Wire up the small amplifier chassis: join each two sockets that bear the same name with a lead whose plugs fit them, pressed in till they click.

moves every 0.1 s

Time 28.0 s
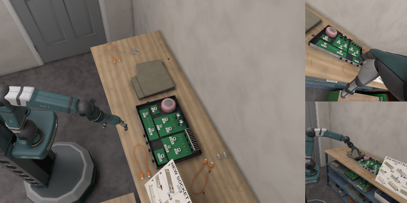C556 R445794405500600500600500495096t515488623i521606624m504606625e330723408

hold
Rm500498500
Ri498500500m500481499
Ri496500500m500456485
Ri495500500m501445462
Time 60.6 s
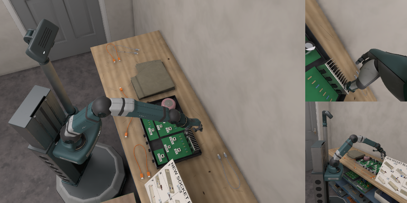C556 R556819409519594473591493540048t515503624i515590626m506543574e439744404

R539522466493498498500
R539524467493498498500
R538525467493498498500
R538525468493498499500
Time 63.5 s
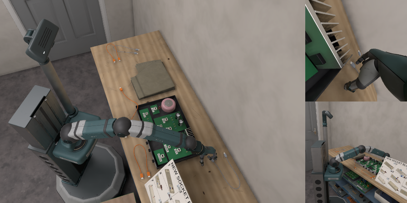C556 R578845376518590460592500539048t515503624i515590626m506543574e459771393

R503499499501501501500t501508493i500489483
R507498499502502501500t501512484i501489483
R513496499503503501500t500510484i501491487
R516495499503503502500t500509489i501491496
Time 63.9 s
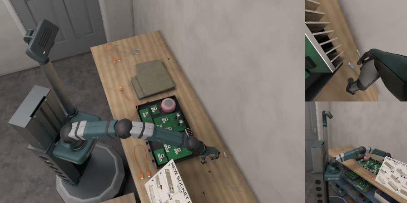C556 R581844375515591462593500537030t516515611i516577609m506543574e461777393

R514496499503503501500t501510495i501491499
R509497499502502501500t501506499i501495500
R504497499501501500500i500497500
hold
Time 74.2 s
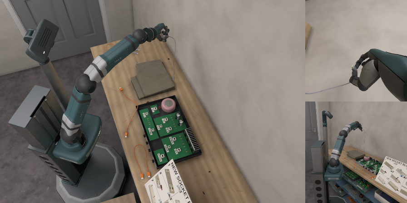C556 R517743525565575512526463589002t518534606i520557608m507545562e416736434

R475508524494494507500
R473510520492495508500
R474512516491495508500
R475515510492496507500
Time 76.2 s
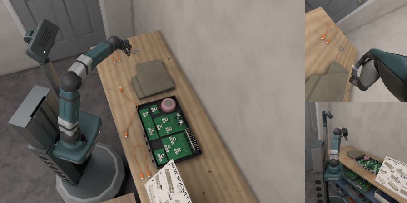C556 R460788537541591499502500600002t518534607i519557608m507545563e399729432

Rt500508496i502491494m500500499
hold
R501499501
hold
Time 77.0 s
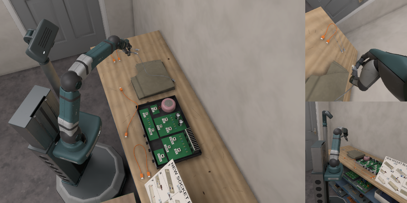C556 R461788537541591499502500600002t518534606i519557608m507545562e399729432

hold
hold
R485516500500497500500
R471533501500495500500
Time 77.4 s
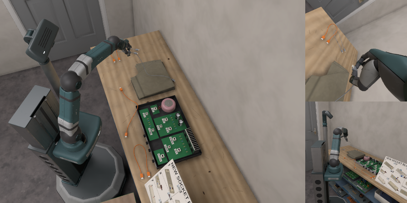C556 R458791537541591500500500600002t518534606i519557608m507545562e398729432

R465539501500494500500
R466540501500494500500t501510495i502489492m500500501
R466540501500494500500t501513494i502487491
R467540502500494500500t501512494
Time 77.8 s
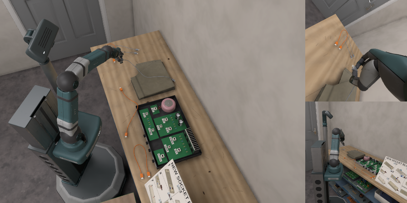C556 R446806538541591503493500600002t518534606i519557608m507545562e395728431

R472542502500495500500t501508496i502491494
R478544501500496501500
R486545501
R492544500
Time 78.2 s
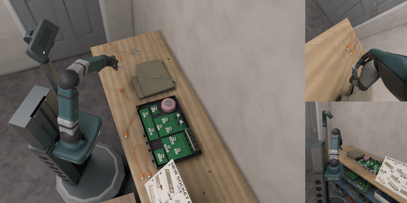C556 R435827538540591505486500599002t518534606i519557608m507545563e395731437

R497542500
R499538500
R499533500
R499527500
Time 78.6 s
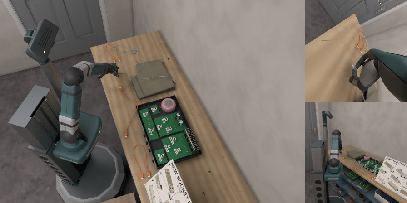C556 R434843538540592506486500599002t518534606i519557608m507545563e398735445

R500519500
R500512500
R500506500
hold
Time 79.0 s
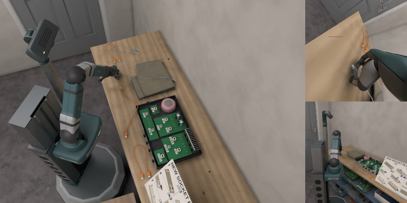C556 R434850538540591506486500599002t518534606i519557608m507545563e399738448

hold
hold
hold
hold
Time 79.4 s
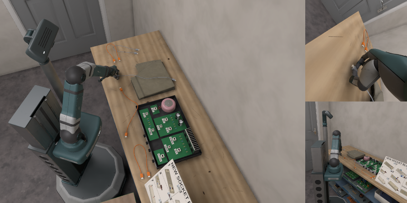C556 R434850538540591506486500599002t518534606i519557608m507545563e399738449

hold
Rt500504498i501495497
Rt499500500i500499500
Rt500498500i500502500
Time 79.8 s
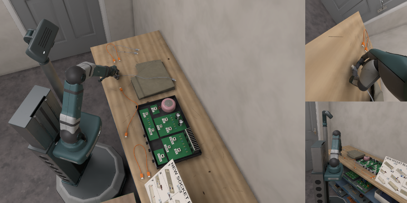C556 R434849538540591506486500599003t518534607i519557608m507545563e399738448

Rt500495500i499504500
Rt500491501i499511499m500499503
Rt499492501m500499506
Rt499497500i499506500
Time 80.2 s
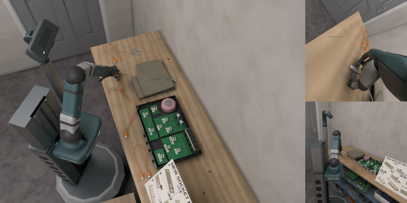C556 R434849538540591506486500599016t518525607i518567607m507544567e399738448

Rm500500506
Rm500500506
Rm500499505
hold
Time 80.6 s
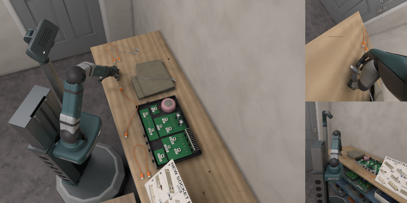C556 R434849538540591506486500599015t517526607i517568608m507544573e399738448

hold
R500497499
R499492499
R499488500
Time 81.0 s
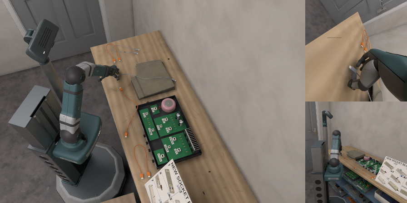C556 R434848538540591506486500599015t517526607i517568608m507543574e399737447

R500487500
R500490500
R500495500
R500499500
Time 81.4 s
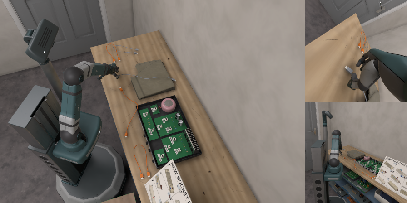C556 R434844538540592506486500599015t517526607i517568608m507543574e398736445

hold
hold
R500498500
R500494500e500494500
R500488500e500487500
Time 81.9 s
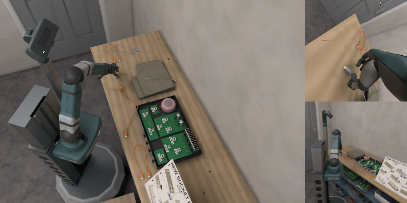C556 R434842538540592506486500599015t517526607i517568608m507543574e398735445

R500482499e500482500
R500478499e499479498
R500474500e499478497
R500476500e499479498
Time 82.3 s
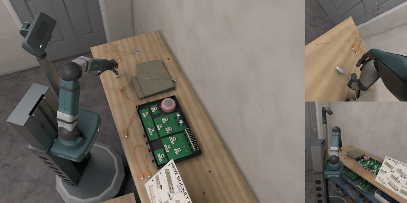C556 R434832538540591506486500599015t517526607i517568608m507543574e398726444

R500480500e500480500
R500482500e500480501
R500480500e500480501
R500479500e500479500
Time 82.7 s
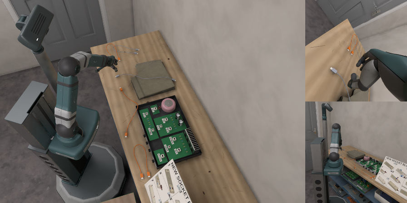C556 R434823538540592506486500599015t517526607i517568608m507543574e398717445

R500479500e500479500
R500479500e500479500
R500480499e500479500
R500479499e500479500
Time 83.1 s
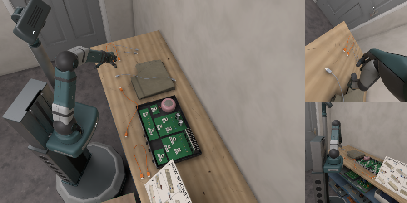C556 R434814538540592506486500599015t517526607i517568608m507543574e398708444

R500478500e500479500
R500479500e500479500
R500480500e500480500
R500483500e500481501
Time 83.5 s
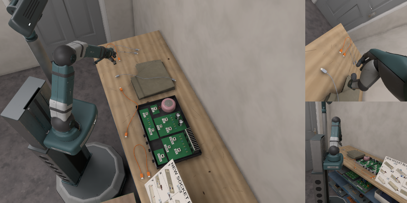C556 R434805538540592506486500599015t517526607i517568608m507543574e398699444

R500487500e501483504
hold
hold
hold
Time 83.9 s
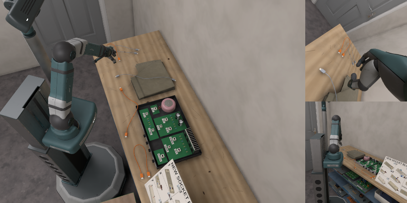C556 R434803538540592506486500599015t517526607i517568608m507543574e398695446

hold
hold
hold
B495500491
B485500475
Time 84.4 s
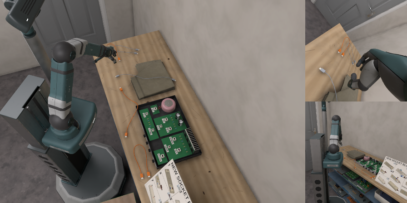C556 R435803538540592505488500599015t517526607i517568608m507543574e398695445

R500499499 B475501458
R499499499500500499500 B469501449
B470501451
B478501463
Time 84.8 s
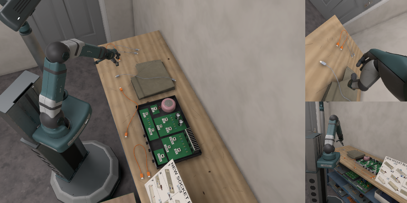C556 R441803531541591499501500600015t517526607i517568608m507543574e392695445

R501500500500500500500 B490500482
R501500500
hold
hold
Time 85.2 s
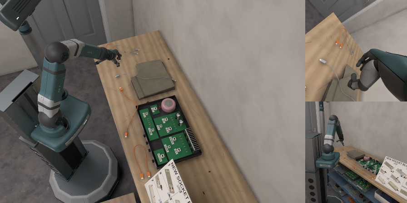C556 R442803530541591499503500600015t517526607i517568608m507543574e391695445

hold
hold
hold
R503500496500501500500t500499500i500502500
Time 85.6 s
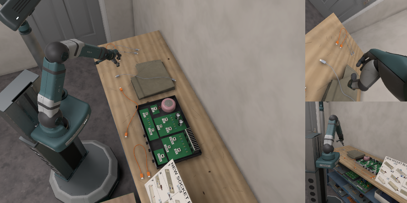C556 R442803530541591499503500600015t517526607i517568608m507543574e391695445

R508501490500502500500
R516502480500504499500
R523502472500505498500
R530502464500507497500
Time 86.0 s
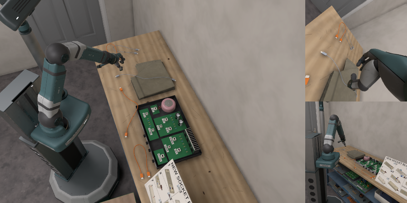C556 R450804521542591496509500600017t517525607i517570608m507543574e392694442

R535503459500508497500
R537504456500509497500
R538504455500510497500
R538504455499510497500
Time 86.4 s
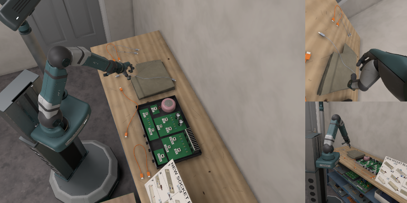C556 R465806503545589491523499597017t517525607i517570608m507543574e396693436

R538504455499509497500
R537504454499510497500
R535503453499510497500
R532502450499510497500
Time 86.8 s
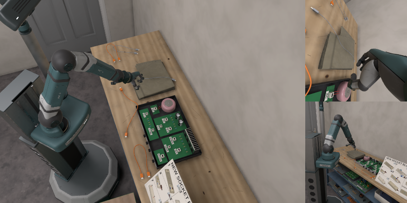C556 R478807486546587484535499594017t517525607i517570608m507543574e401693431

R528502448499510497500
R523502446498509497500
R520501445498509497500
R517500443498510497500
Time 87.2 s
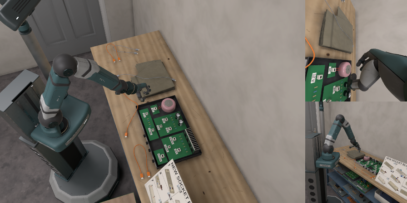C556 R489808461547585475549498587017t517525607i517570608m507543574e404692424

R514500442498510497500
R512500442498510497500
R512500442498510497500
R512500442498510497500
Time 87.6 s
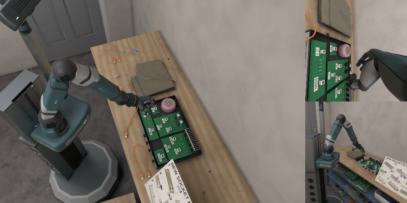C556 R494808436546582466562498579017t517525607i517570608m507543574e405691417

R511500442497510498500
R507501441497510498500
R503502441497511498500
R498502441497511497500
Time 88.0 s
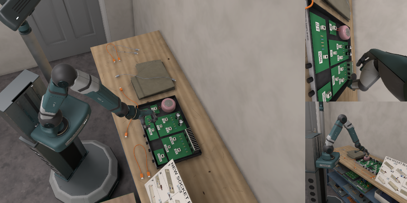C556 R496808412543579456573499568017t517525607i517570608m507543574e407691410

R494503442497510497500
R489504442497510498500
R486504443497511499500
R485504443497511499500
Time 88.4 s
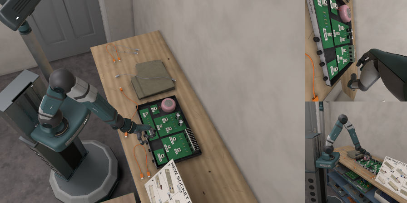C556 R491810388537576447583499556017t517525607i517570608m507543574e406691403

R484505444496511498500
R484505444496511498500
R484505444496511499500
R485504450497510500500
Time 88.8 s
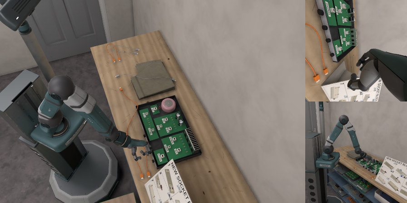C556 R484812365530573438590499543017t517525607i517570608m507543574e407692395

R487503458497508500500
R491502469498506500500
R494502480499504500500
R497501490
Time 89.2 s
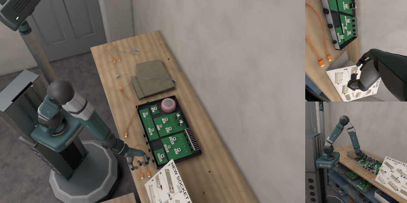C556 R481813354525571434593500535017t517525607i517570608m507543574e407693390

hold
hold
hold
R500504500
R500510500
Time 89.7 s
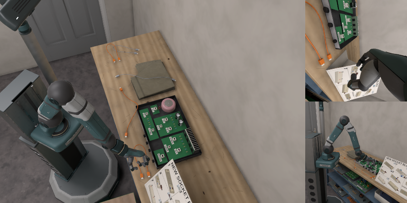C556 R481813354525571434594500535017t517525607i517570608m507543574e407693390

R500519499
R501527499
R501536500499500499500
R500542500
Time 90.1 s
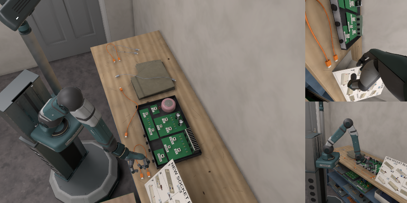C556 R481825353525571434594500535017t517525607i517570608m507543574e417701385

R500539500
R500532500
R500522501
R500513501
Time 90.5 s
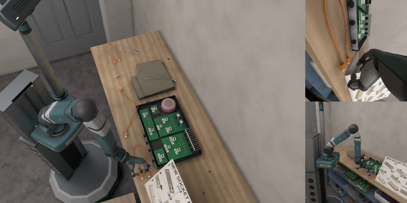C556 R481838353525570434594500535017t517525607i517570608m507543574e428712381

R501506501
hold
R500500500
hold
R499500500
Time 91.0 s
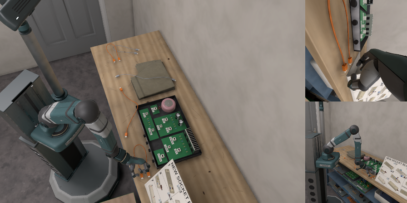C556 R481840353525570434593500536017t517525607i517570608m507543574e429713381

R499505501501500501500
R498511502
R498516501501501501500
R497517501
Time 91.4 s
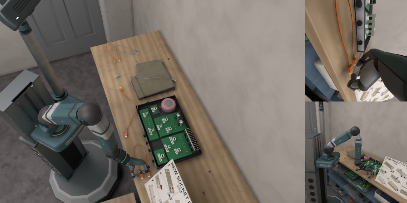C556 R480846354524572435594500535017t517525607i517570608m507543574e431717380

R494512499501501500500
R492506498500502500500
R493504497
R495506498500501500500
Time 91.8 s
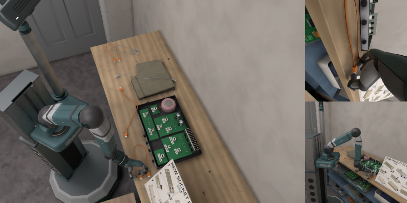C556 R478848353523572434594500534017t517525607i517570608m507543574e433720378

hold
hold
hold
Rt500505500i500495500
R500500501
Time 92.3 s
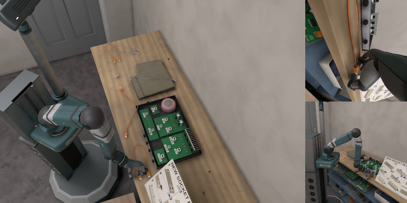C556 R477849353523572435594500533015t517526607i517569608m507543574e434721377

Ri500495500
Ri501495500
Ri501495500
R500499500t500497500i500495500
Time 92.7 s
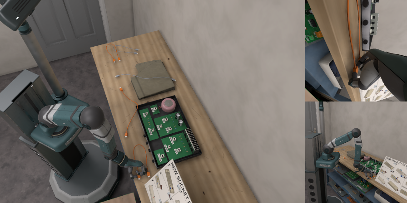C556 R477849353523572435594500533008t517530607i518562608m507543574e434721378

R500495500t500496500i500495500
R500491500i500495500
R499484500i501495500
R499479500i501495500
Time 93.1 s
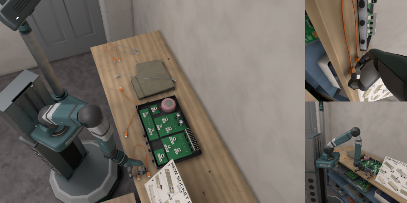C556 R477846353523572435594500533008t517526607i519556608m507543574e431717379

R500478500i501495500
R500483500t500505499i500497498
R501490500t502514495i502490493m500500498
Rt501505500i500499500m500500501
